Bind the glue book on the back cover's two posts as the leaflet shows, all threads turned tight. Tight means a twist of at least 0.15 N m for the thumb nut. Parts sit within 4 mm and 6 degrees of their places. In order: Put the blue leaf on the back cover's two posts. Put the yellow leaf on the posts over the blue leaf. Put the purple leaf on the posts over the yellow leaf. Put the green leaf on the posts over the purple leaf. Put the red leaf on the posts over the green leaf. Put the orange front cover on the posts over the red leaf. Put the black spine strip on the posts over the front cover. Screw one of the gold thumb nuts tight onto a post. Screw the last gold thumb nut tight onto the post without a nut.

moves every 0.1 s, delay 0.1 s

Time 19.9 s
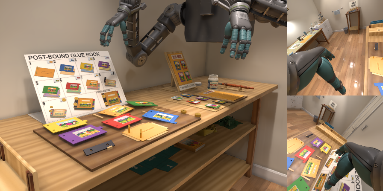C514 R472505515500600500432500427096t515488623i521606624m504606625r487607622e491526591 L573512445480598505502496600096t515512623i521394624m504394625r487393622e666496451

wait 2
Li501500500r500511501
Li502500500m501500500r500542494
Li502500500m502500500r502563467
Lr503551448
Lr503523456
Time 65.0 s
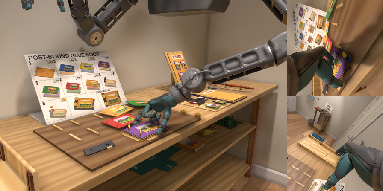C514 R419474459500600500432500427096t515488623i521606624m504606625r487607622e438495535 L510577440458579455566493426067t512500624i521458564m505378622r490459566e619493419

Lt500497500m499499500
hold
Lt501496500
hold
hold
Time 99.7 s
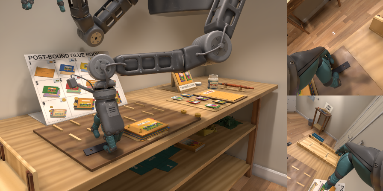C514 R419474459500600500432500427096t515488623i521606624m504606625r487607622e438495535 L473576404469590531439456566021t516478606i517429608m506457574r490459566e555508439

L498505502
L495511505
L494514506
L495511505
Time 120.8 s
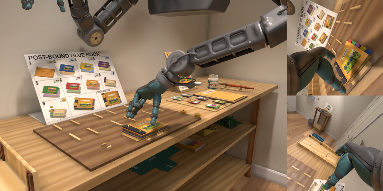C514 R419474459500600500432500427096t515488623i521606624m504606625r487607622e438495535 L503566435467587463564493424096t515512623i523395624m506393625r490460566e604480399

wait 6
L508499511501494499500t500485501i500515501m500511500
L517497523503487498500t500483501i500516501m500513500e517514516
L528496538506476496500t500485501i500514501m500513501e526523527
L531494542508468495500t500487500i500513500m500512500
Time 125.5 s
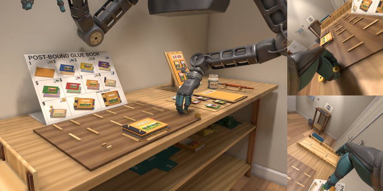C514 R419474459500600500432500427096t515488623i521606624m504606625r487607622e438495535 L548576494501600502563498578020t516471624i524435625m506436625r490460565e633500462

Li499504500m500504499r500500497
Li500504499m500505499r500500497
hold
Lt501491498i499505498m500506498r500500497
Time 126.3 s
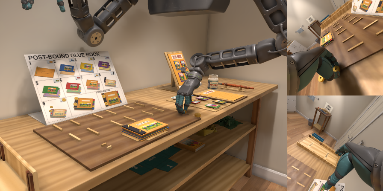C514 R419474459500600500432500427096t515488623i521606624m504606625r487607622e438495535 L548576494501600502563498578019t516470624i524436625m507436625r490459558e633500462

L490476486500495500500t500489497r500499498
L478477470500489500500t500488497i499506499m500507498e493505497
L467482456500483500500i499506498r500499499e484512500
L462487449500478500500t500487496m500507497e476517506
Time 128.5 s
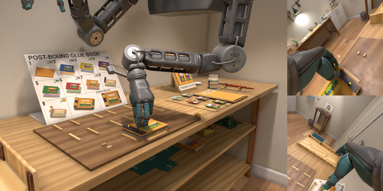C514 R419474459500600500432500427096t515488623i521606624m504606625r487607622e439495535 L499566426500600500464500593018t515469624i523436625m506437625r490457556e579517466

L501504501500500499500
L500503500
L500503500
L500503500
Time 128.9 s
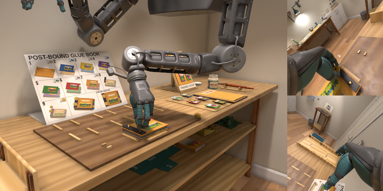C514 R419474459500600500432500427096t515488623i521606624m504606625r487607622e439495535 L500567427501600500464500593018t515469624i523436625m506437625r490457556e579517466

L500503500
L500503500
L500503500
L500503500
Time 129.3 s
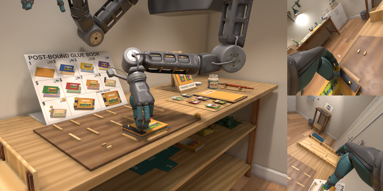C514 R419474459500600500432500427096t515488623i521606624m504606625r487607622e439495535 L500569427501600500464500593018t515469624i523436625m506437625r490457556e579517466

hold
hold
L500500500500509501500
L500500500499520502500
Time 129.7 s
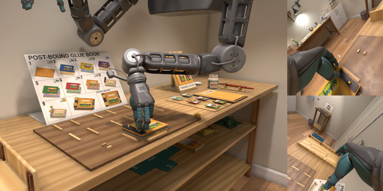C514 R419474459500600500432500427096t515488623i521606624m504606625r487607622e439495535 L500569427501600500464500593018t515469624i523436625m506437625r490457556e580517466

L500500500499536502500
L500500500500548501500e547494462
L500500500500557500500
L500500500500559500500
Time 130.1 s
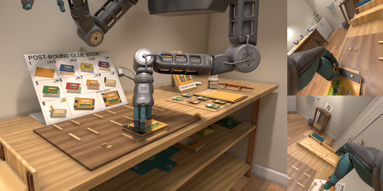C514 R419474459500600500432500427096t515488623i521606624m504606625r487607622e439495535 L500569427500600500507500600018t515469624i523436625m506437625r490457556e592517458

L500500500500560501500t499487496e540474438
L500499500500560501500
L500500500500560500500
L499500501501559500500e504458432
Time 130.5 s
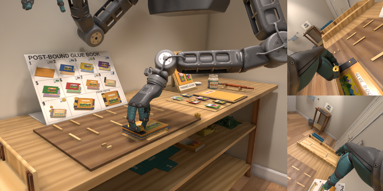C514 R419474459500600500432500427096t515488623i521606624m504606625r487607622e439495535 L501569428500600500578500563018t515469624i523436625m506437625r490457556e609507435

L499500500501554500500
L500500500501548500500
L500500500501544500500
L500500500501542500500
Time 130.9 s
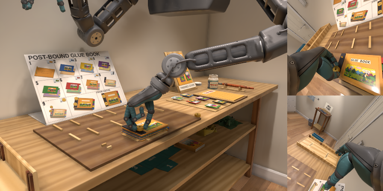C514 R419474459500600500432500427096t515488623i521606624m504606625r487607622e439495535 L501569427501600499600499493018t514469624i523437625m506437625r490457556e608492411

L500500500501540500500e470474471
L500500499501540500500
L500500499501542499500
L499500500501544500500
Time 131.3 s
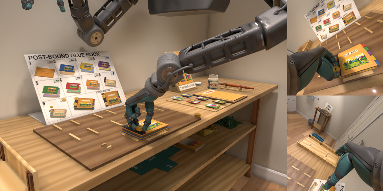C514 R419474459500600500432500427096t515488623i521606624m504606625r487607622e439495535 L502570426500600500577499437018t515469624i524436625m506437625r490457556e595481398

L499500500500549500500
L499500501500555500500
L499500501500559499500
L499500501500560499500e443500507
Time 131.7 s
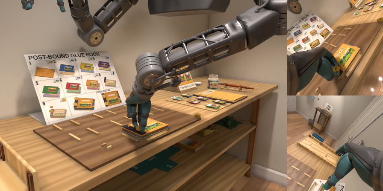C514 R419474459500600500432500427096t515488623i521606624m504606625r487607622e439495535 L502570426500600499519499402018t515469624i524436625m506437625r490457556e578482398

L499500501500560499500
L499500501500561499500
L499500501500561499500
L499500501499561499500e455488511
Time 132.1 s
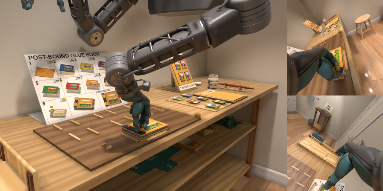C514 R419474459500600500432500427096t515488623i521606624m504606625r487607622e439495535 L501570425500600500441500419018t515469624i524436625m506437625r490457556e558481402

L499500501499560499500
L499499501499558499500
L500500502499549499500e479490507
L500500501500537500500
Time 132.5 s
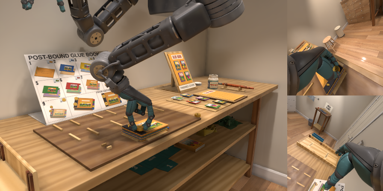C514 R419474459500600500432500427096t515488623i521606624m504606625r487607622e438495535 L501570425500600500401500487018t515469624i524436625m506437625r490457556e546476405

L500499501500522500500
L500499501500510500500
hold
L500500500
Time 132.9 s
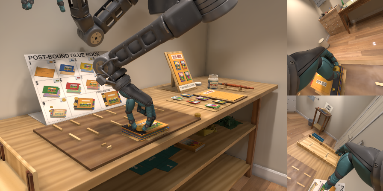C514 R419474459500600500432500427096t515488623i521606624m504606625r487607622e439495535 L501570426500600500401500514018t515469624i524436625m506437625r490457556e544475405

hold
Lt500491498i500504499m500506498
Lt500497500i500501500m500502500
L500500500500497500500t500501500i500499500m500499500
L500499500500489500500t500503500i500496500m500496500
L500498500500479500500t500505500i500495500m500494500r500500501
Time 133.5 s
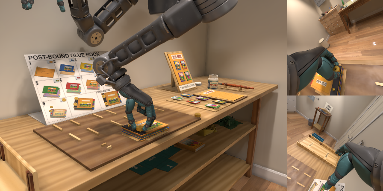C514 R419474459500600500432500427096t515488623i521606624m504606625r487607622e439495535 L501570426500600500401500511021t515471624i524435625m506435626r490457556e544475405

L500497499500464500500t500507500i500493500m500493500r500502505
L500497499500451500500t500505500i500496500m500496500r500501505e519507493
L501499499500443500500r500501505
L500500500500441500500r500501505
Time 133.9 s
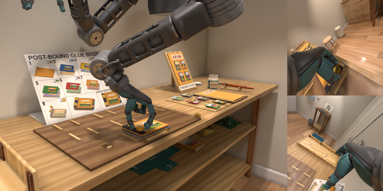C514 R419474459500600500432500427096t515488623i521606624m504606625r487607622e439495535 L501569426500600500409500459034t515477624i524429625m506429626r490459560e549477404

L501501500501440500500r500501505e541507487
L501500500501440500500
L501500499500441500500
L501500500500441501500r500500501e554502490
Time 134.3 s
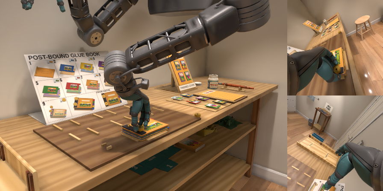C514 R419474459500600500432500427096t515488623i521606624m504606625r487607622e439495535 L501569425501600500469500405034t515478624i524429625m506429626r490460565e564480399

L501501501500441501500
L501500500500441501500
L501500501500445501500
L500500502500450501500e542502504
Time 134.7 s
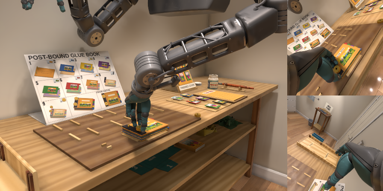C514 R419474459500600500432500427096t515488623i521606624m504606625r487607622e439495535 L502569425501600500556499417034t515478624i524429625m506429626r490460566e589480397

L500500502500454501500e539512514
L500500503501456501500e539523525
L500500503500457501500e537529533
L500501502500456500500
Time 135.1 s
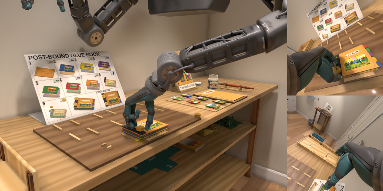C514 R419474459500600500432500427096t515488623i521606624m504606625r487607622e439495535 L502569426501600501590500457034t515478624i524429625m506429626r490460566e601484402

L499500501500456500500
L499500500499454500500
L499501501499449500500e512540563
L499501502499443500500
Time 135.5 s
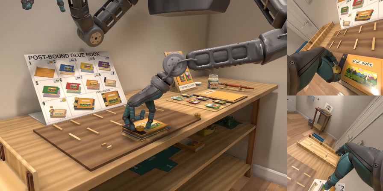C514 R419474459500600500432500427096t515488623i521606624m504606625r487607622e438495535 L501569427501600501599499516034t515478624i524429625m506429626r490460566e611496417

L500501501499440500500
L500500500499439500500
L500501500499439499500e462527571
L499501501500440499500e453519550
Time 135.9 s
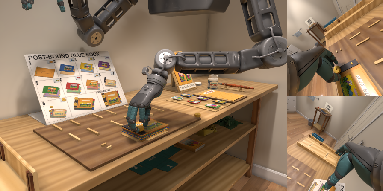C514 R419474459500600500432500427096t515488623i521606624m504606625r487607622e439495535 L501569427499600501547500588034t515478624i524429625m506429626r490460566e603514454

L498501501500441499500e448511520
L498501501499445499500e448506510
L498501500499456498500
L499502503500470498500
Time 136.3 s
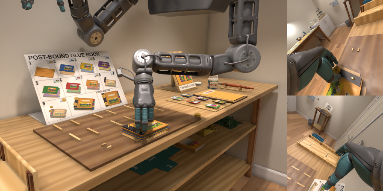C514 R419474459500600500432500427096t515488623i521606624m504606625r487607622e438495535 L500570426499600500482500598034t515478624i524429625m506429626r490460566e589517459

L500501502500485499500
hold
hold
hold
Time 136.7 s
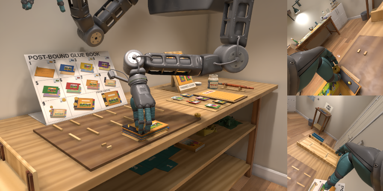C514 R419474459500600500432500427096t515488623i521606624m504606625r487607622e439495535 L500570426500600499463500593034t515478624i524429625m506429626r490460566e580517464

Lt500499500m501502500
Lt500495500i500504500m501505500
L499499501m500506500
Lt500496500i500504500m500506500
L499499501500501500500t500496500i500504500m500505500
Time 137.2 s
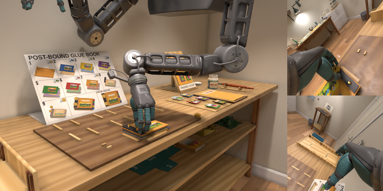C514 R419474459500600500432500427096t515488623i521606624m504606625r487607622e439495535 L500570426500600499463500593026t515473624i524432625m506434626r490460566e580517464

L500500500500509500500t500496500i500504500m500501499
L500500501500520500500t500501500i499500500m500502499
L501500500500536500500t500497499i499501500m500504498r500500499e534498473
L500500500500548500500t500491497i499503499m500507498r500500497
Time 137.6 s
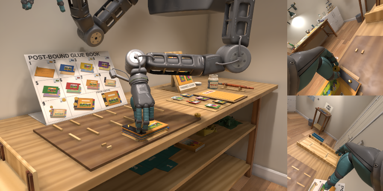C514 R419474459500600500432500427096t515488623i521606624m504606625r487607622e439495535 L500570427500600500480500598022t515472624i523435625m506435626r490460566e587517459

L500500499500556500500t501489497i500504499m500507498e549486450
L500499500500559501500t500488497i500504499m499507498r500500497
L500499500500560501500r500500497
L500500500500560501500t500487496i499505498m500508497e529466436
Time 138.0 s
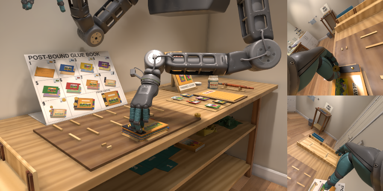C514 R419474459500600500432500427096t515488623i521606624m504606625r487607622e439495535 L501570427500600500555500584019t516470624i524436625m506437625r490460563e605510439

L499500500501560500500i499506498r500500497
L499500500501559500500
L499500500501553500500r500499497
L500500500501547501500
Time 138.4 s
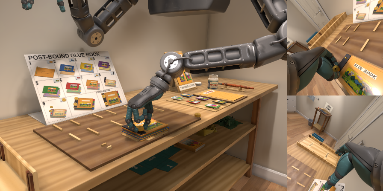C514 R419474459500600500432500427096t515488623i521606624m504606625r487607622e438495535 L501570427501600500596499527018t516470624i523437624m506437625r490459559e610498419

L500500500501543500500t500487497i500503500r500499498
L500500500501540500500i500504499r500499498
L499500500501538499500t500488497i500504499e469471470
L500500499501538499500t500486496r500499499
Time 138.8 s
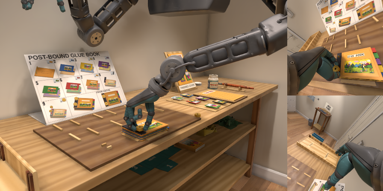C514 R419474459500600500432500427096t515488623i521606624m504606625r487607622e438495535 L502570427500600500593499462018t516470624i524437625m507437625r490458556e599482400

L500500499501540500500i499504499
L500500500501542500500t500487496
L500500501501545500500i499506498
L499500501500551500500
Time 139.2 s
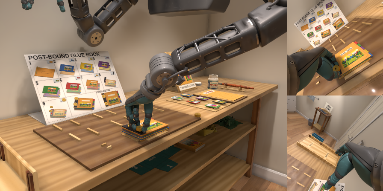C514 R419474459500600500432500427096t515488623i521606624m504606625r487607622e439495535 L502570426501600500559499420018t516469624i524436625m507437625r490457556e588480397

L499500501500557500500
L499500501500560500500e445500506
L499500501500560499500
L499500501500560499500
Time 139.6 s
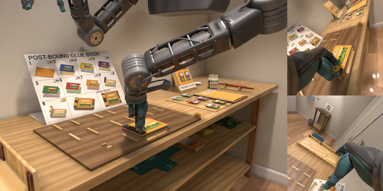C514 R419474459500600500432500427096t515488623i521606624m504606625r487607622e438495535 L501571426500600500486500401018t516470624i524436625m507437625r490457556e568481398

L500501501500560499500
L500501501499561500500e456492514
L500500501499560500500e459486511
L500500501499559500500
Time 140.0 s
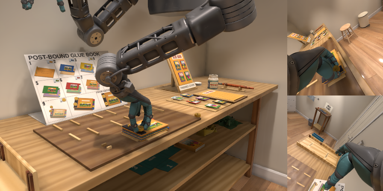C514 R419474459500600500432500427096t515488623i521606624m504606625r487607622e439495535 L501571426500600500418500443018t516470624i524436625m507437625r490457556e550477403

L500500501500554500500
L500500501500542500500
L500500500500528500500e489492502
L500500500499513500500
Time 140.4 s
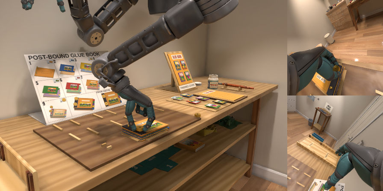C514 R419474459500600500432500427096t515488623i521606624m504606625r487607622e438495535 L501571426500600501400500507018t516470624i524436625m507437625r490457556e543474405

L500500500500504500500
L500500500500500500500
hold
Lt499488497i499504499
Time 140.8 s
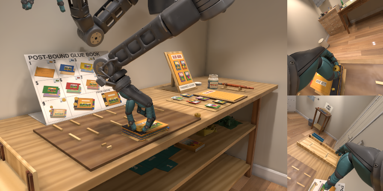C514 R419474459500600500432500427096t515488623i521606624m504606625r487607622e438495535 L501571426500600501401500514018t516470624i524436625m507437625r490457556e543473405

Lt499495499i499502500m500503499
L499500499t500501500i500499500m500499500
L499499499500493500500t500502500i500498500m500497500
L499498499500484500500t500504500i500496500m500496500
L500497499500469500500t500506500i500493500m500493500r500501503
L501497499500455500500t499505500i500495500m500493500r500501505
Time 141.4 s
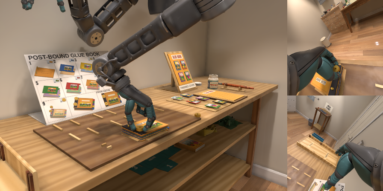C514 R419474459500600500432500427096t515488623i521606624m504606625r487607622e439495535 L501570426500600500400500500025t516473624i524433625m507433625r490457556e545475405

L501498499500446500500i500498500m500496500r500501505e524508491
L501499499501442500500m500499500r500501506
L500500500501441500500r500501505
L502501500501440500500r500501504e543506485
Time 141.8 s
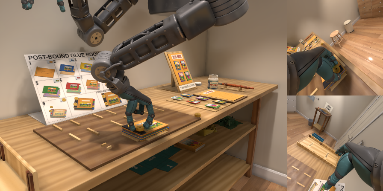C514 R419474459500600500432500427096t515488623i521606624m504606625r487607622e439495535 L501569425500600500420500440034t515477624i524429625m507428626r490459562e552477402

L501500501500440500500
L501499499500440500500i500499500
L501500500500441500500e554500490
L501500501500441500500
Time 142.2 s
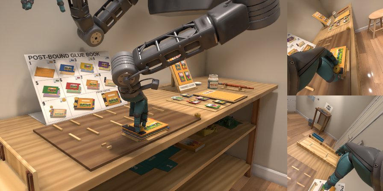C514 R419474459500600500432500427096t515488623i521606624m504606625r487607622e439495535 L501569425501600500502500400034t515477624i524429625m507428625r490460566e576479396

L501500501500445501500
L501500501500452501500
L500500502500457501500
L499500502500461501500
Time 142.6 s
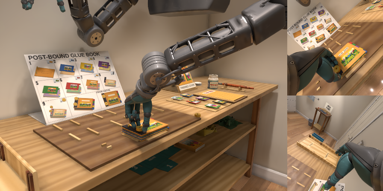C514 R419474459500600500432500427096t515488623i521606624m504606625r487607622e438495535 L502569425502600500567499426034t515477624i524428625m507428625r490460566e592478395

L500500502500463501500
L501500502500465500500
L499499503500465500500
L499499501500462500500
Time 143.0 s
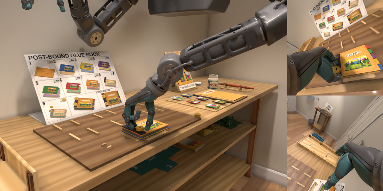C514 R419474459500600500432500427096t515488623i521606624m504606625r487607622e438495535 L502569426501600500595499467034t515477624i524428625m507428625r490460566e601481399

L499499501500459501500
L499500500500454501500
L499500500500448500500
L499500500499442500500
